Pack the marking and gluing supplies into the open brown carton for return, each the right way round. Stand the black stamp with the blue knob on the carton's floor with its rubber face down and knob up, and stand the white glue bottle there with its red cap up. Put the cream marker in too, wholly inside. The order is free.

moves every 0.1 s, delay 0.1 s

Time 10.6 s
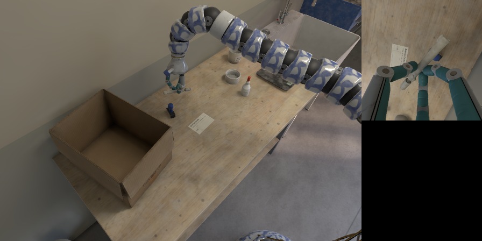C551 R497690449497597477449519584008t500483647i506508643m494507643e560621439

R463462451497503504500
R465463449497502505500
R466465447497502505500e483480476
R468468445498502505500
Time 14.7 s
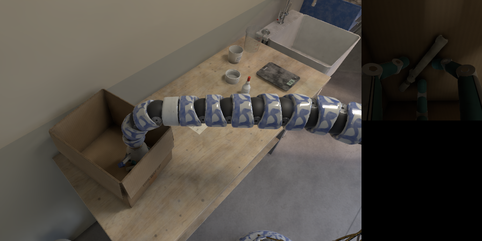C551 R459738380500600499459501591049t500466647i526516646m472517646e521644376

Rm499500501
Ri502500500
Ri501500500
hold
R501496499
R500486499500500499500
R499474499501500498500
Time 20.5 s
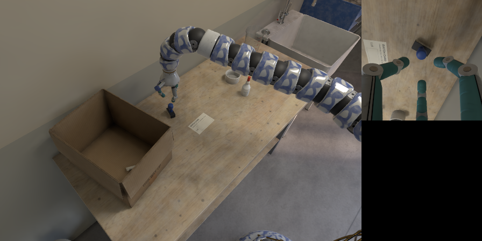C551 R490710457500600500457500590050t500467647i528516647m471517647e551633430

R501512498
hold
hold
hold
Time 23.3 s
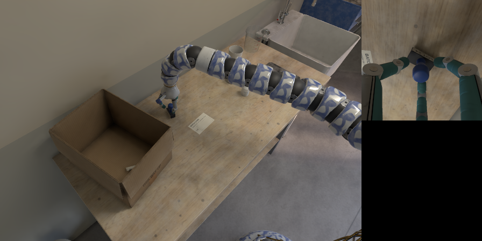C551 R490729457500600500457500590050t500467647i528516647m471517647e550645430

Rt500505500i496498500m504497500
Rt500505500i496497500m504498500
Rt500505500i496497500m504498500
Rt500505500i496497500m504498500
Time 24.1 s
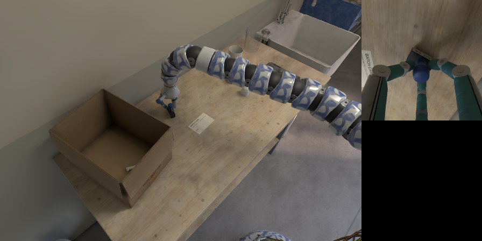C551 R490729457500600500457500590027t500480647i519511647m481511647e550645430

Rt500505500i496497500m504497500
Rt500499500i500499500m504497500
Rt500503499i497498499m503499499
Rt500508496i490494495m509495495
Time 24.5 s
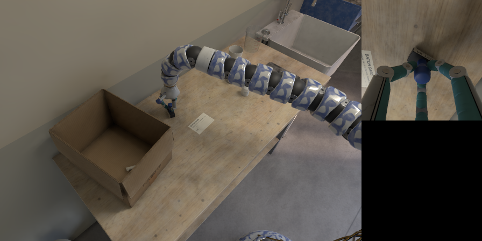C551 R490729457500600500457500590022t500482647i517510647m483509647e550645430

Rt500514494i484492491m513493492
Rt500510495i487493493m510494494
R500497498t500509496
R500490498i489493494m510494495
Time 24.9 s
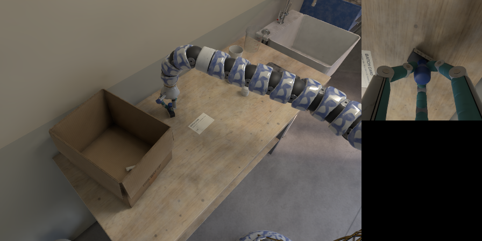C551 R490729457500600500457500590019t500484646i515509646m485509646e550645430

R500481498i489492494
R500473499
R500471499
R500478499
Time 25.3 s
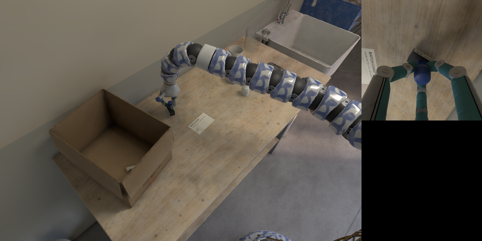C551 R490723457500600500457500590019t500484646i515509646m485509646e550641430

hold
hold
hold
hold
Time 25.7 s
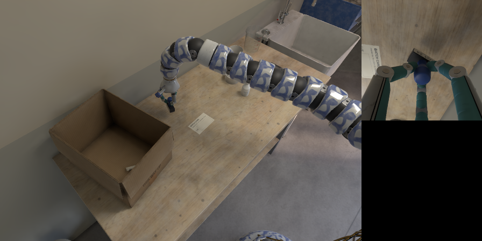C551 R490719457500600500457500590019t500484646i515509646m485509646e550640430

hold
R501499498
hold
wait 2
R497491495500498501500
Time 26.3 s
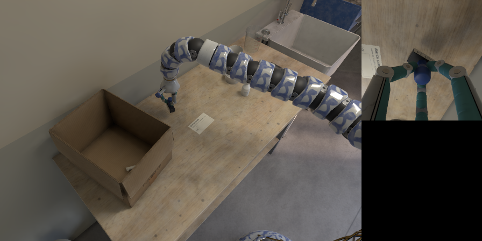C551 R490719457500600500457500590019t500484646i515509646m485509646e551640430

R493481491500496502500
R488468487500494504500
R484459484500492505500
R481450481500491507500
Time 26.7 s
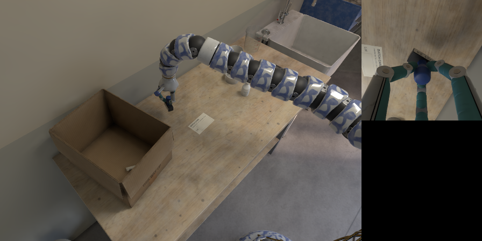C551 R488713455497600500453499588019t500484646i515509646m485509646e551638429

R478445477500490508500
R478442473500489509500t500510496i488491494m511494495
R478440471500488509500t500511495i487490493m513493494
R478440469500487509500t500512494i485489491m514492492
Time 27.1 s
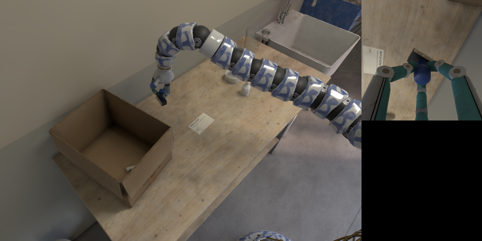C551 R479692446487599499441493581019t500484646i515509646m485509646e551631425

R478440467501487510500t500513493m515492492
R479442465501487510500t500513494i484490491
R481445462501486510500m514492493
R479448457501485510500
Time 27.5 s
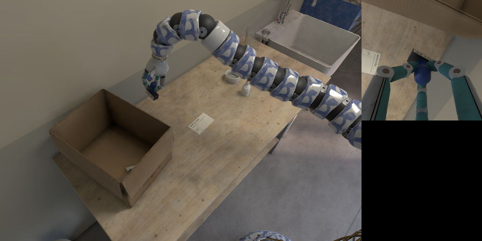C551 R473675437477597497432486572018t500484646i516509646m485509646e550625422

R479453452501484510500
R478465446502483509500
R477478441502482507500e491490475
R477497438503481504500
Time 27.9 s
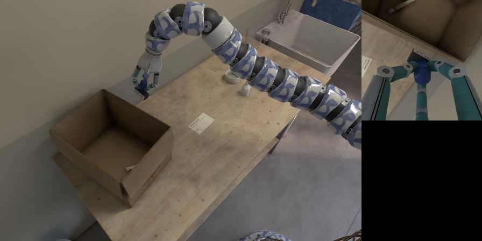C551 R464659418467594493421476556018t500484646i515509646m485509646e547619414

R478514440503481501500
R481532447504482497500
R484546453505482494500
R487555461505483492500
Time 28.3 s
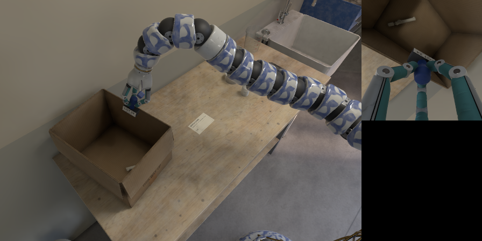C551 R458665402469595490411475539018t500484646i515509646m485509646e543618406

R491561469505485491500
R494565477506486490500
R496567483506487490500
R500566489506487490500
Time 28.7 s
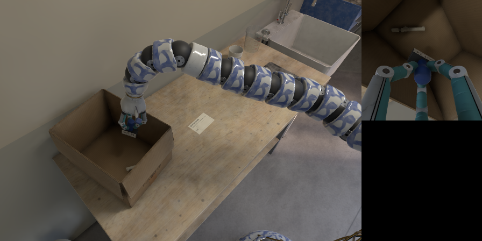C551 R455689391483598492403485519018t500484646i515509646m485509646e533622394

R502563494505489490500
R505560498505490491500
R506555500505492492500
R506550500505494493500
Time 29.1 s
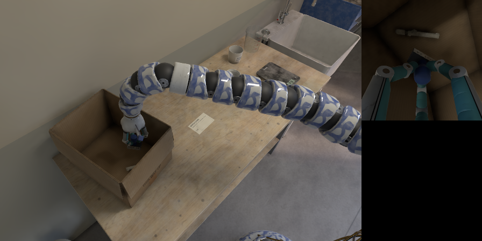C551 R455708390493600495400494507018t500484646i515509646m485509646e527628388

R504544499504495494500
R502536499
R501529499502498498500
R501523499
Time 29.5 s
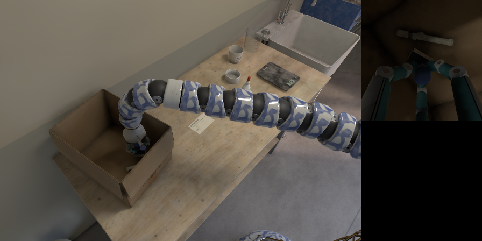C551 R456724391500600499400500501018t500484646i515509646m485509646e521641383

R501517499501499500500
R501510500
hold
hold
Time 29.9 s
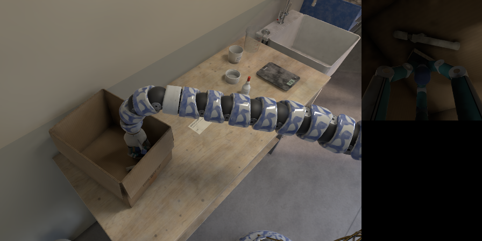C551 R457728390500600499400500500018t500484646i515509646m485508646e521644382

Rt500509496i488492494m510494495
Rt500503498i496497498m503498498
R500500499t500499500i501501500m499501500
Rt500497500i503502500m497502500
Rt500495500i504503500m496503500
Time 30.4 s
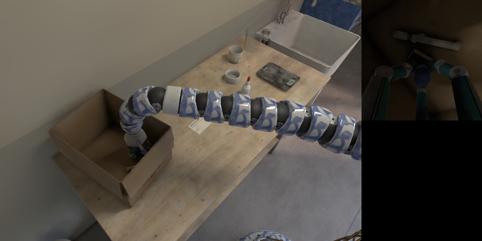C551 R456729391500600499400500500021t500482646i517510646m484509646e521644382

Rt500481500i515509500m485509501
Rt500477500i519511500m481511501
hold
hold
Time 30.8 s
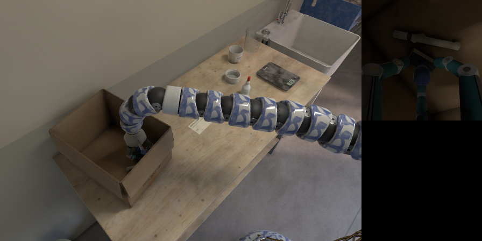C551 R456729391500600500400500500061t500461646i533519646m468519647e521644382

Ri503502500
hold
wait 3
R501496499
R501487499500500501500
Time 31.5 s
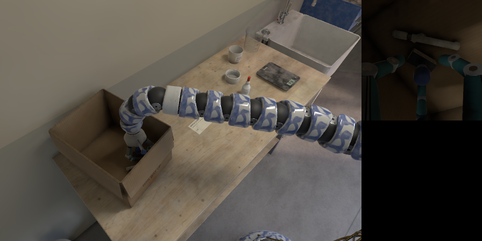C551 R456729391500600500400500500068t500458646i536521646m464521647e521644382

R502475499499501502500
R501465499497502504500
R501460498495503507500e518470520
R500458497493503509500e520473523
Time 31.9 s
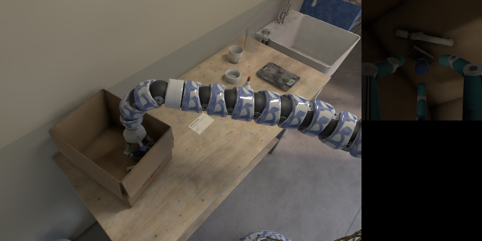C551 R456719390496600497400496502068t500458646i536521646m464521647e524636386

R500453495492504510500e526479526
R500450492491504511500
R502449490491505511500
R505444491491506512500
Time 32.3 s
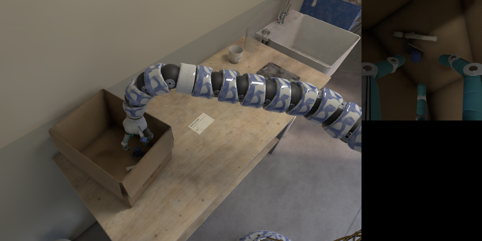C551 R456705388485598490401486507068t500458646i536521646m464521647e531630392

R509440495490506512500
R514437503489507512500
R518437513489508511500
R523442524490509509500
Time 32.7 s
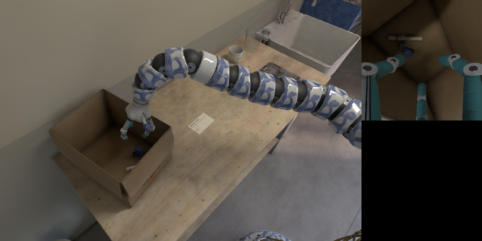C551 R458685387471594482405474516068t500458646i536521646m464521647e542631399

R527450534491509507500
R530460544492509504500
R532472551493509502500e523507538
R534483556494509500500e525505541
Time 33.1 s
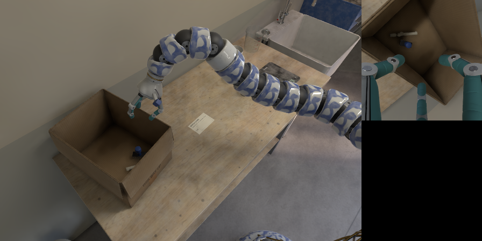C551 R468667401461589476410468530068t500458646i536521646m464521647e554634412

R534491558496509498500e527501540
R536498559496508497500e529499543
R536502558497508496500e531495542
R536504557498508496500e532493541
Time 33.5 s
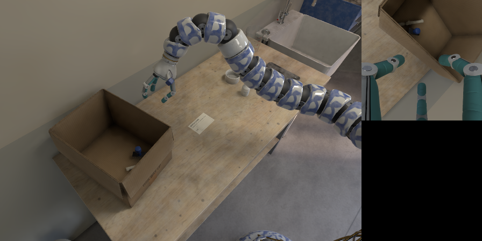C551 R479666418460588476413471540068t500458646i536521646m464521647e561635422

R536507556498508495500e532493537
R537509555499508495500e532494535
R539510555499508495500e531497535
R540511554499508495500e532497533
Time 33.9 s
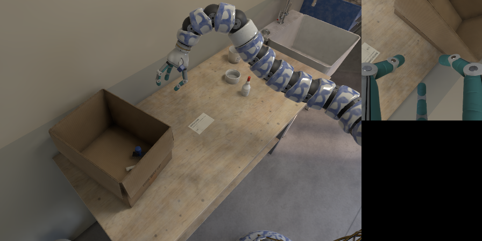C551 R491668438462590477416477548068t500458646i536521646m464521647e572633435

R541511553499508495500e532497532
R541512551499508495500e532497530
R542512549499509495500e532498527
R544513548499509495500e533499526
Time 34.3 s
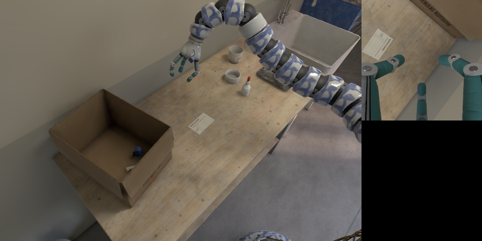C551 R505673456465591479419482556068t500458646i536521646m464521647e583633445

R546514546500509495500e534501524
R548515545500508495500e535500522
R550515543500508495500e536501522
R552514541500508495500e537501520
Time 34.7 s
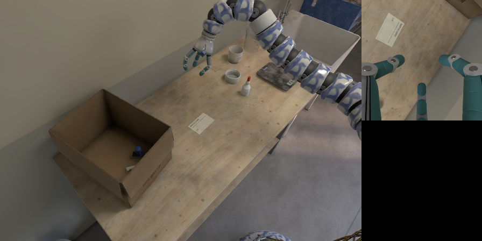C551 R520678472468593482425487564068t500458646i536521646m464521647e595633453

R553514538500508494500e536500519
R555514535500508494500e537500516
R556514532499507494500e538498516
R558514529499507494500e540497514
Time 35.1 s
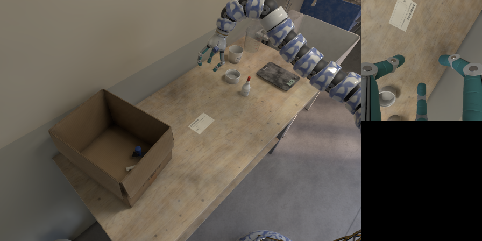C551 R539683486472595484430492571068t500458646i536521646m464521647e607633459

R560514526499507493500
R562513523499506492500
R563513519498506491500
R564514515497505490500
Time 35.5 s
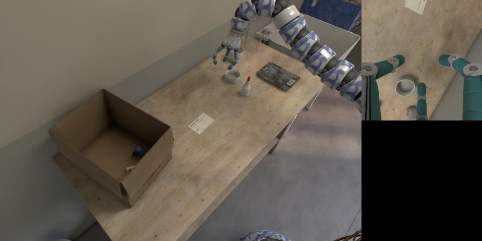C551 R559688495479596485436498577068t500458646i536521646m464521647e621633463

R564514510497504490500
R562516505497503489500
R557520500497502489500
R547523496496502489500
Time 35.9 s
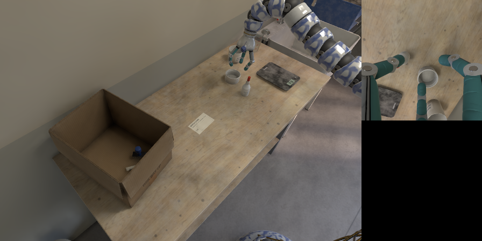C551 R581694499489598482440508579068t500458646i536521646m464521647e633631465

R537523495497501491500
R527520494497500492500
R519515494498500494500
R510508496
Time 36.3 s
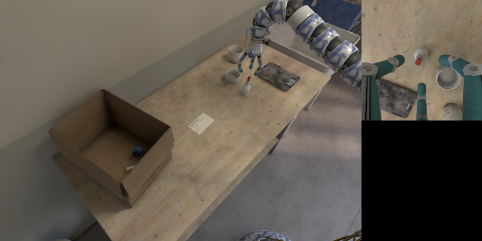C551 R593702497499598478442517580068t500458646i536521646m464521647e638631464

hold
Re501495501
hold
hold
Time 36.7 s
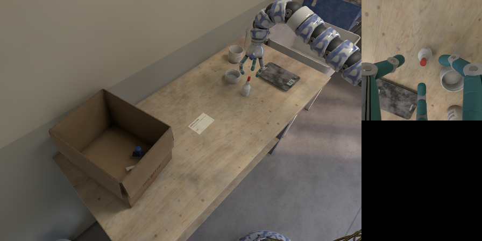C551 R595703497501597478442519580068t500458646i536521646m464521647e639631464

hold
R500510497500500499500
R500521497500500498500
R500534497499500497500
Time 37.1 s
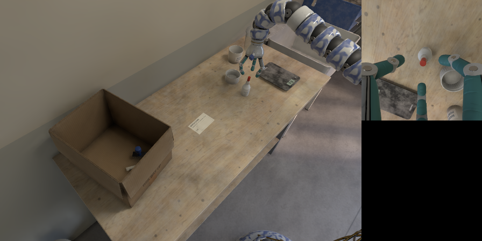C551 R595705497501597478443519580068t500458646i536521646m464521647e639630464

R500542498499500497500
R499544498500500497500
R500543497
R500538497
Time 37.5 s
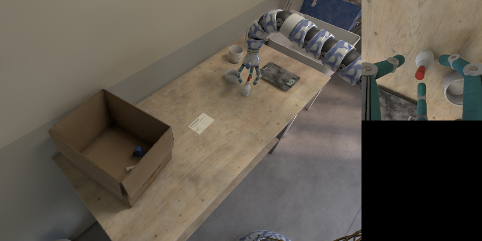C551 R595719496505597476443523579068t500458646i536521646m464521647e635635465

R499531498
R500524498
R500517499
R501509499
